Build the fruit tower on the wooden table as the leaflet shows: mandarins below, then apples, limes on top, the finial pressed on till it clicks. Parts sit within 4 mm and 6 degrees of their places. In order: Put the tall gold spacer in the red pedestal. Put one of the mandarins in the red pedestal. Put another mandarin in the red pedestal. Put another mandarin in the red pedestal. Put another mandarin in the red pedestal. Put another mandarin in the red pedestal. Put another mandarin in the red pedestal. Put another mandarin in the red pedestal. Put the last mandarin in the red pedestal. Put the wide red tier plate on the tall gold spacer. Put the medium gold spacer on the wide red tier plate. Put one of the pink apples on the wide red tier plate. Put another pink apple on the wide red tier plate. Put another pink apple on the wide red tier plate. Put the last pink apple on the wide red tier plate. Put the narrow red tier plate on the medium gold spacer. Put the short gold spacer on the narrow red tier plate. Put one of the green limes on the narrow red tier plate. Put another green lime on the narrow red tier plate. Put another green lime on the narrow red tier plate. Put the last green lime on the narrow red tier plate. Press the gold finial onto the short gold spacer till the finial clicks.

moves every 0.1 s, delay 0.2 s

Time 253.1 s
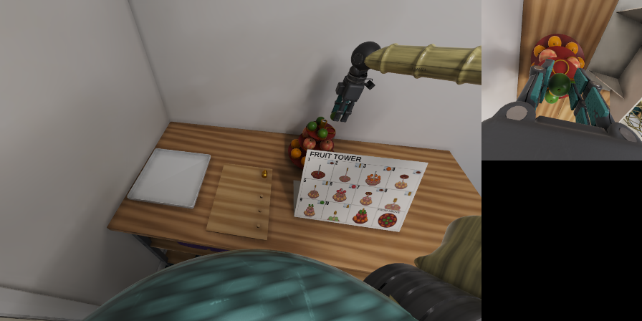C550 R601631423499600499485499401038e654543319 E487550

R498514499
R499506499
hold
hold
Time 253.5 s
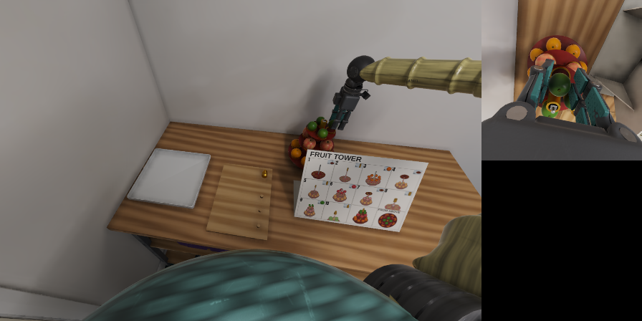C549 R602639423500600500485500401038e654545321 E487550

hold
hold
hold
R498498499
R497498499
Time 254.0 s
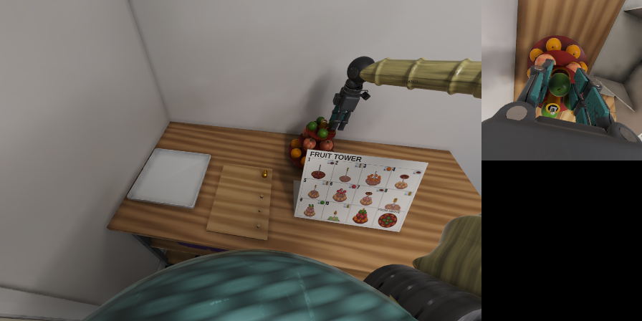C549 R602639423500600500485500401038e654545321 E487550

hold
hold
hold
R500502500
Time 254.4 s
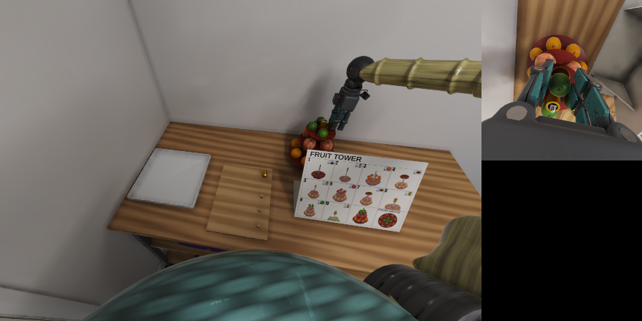C550 R601638423500600500485500401038e654545321 E487550

R500505500
R500508499
R500509499
R499507500
R499504500500500500510
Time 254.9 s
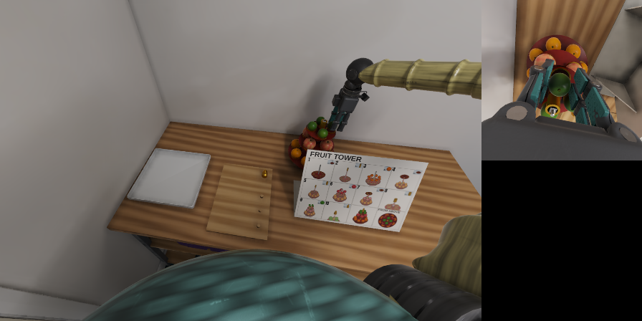C550 R601641423500600500485500401038e653546321 E487550

R499502499500500500508
hold
hold
R500498500
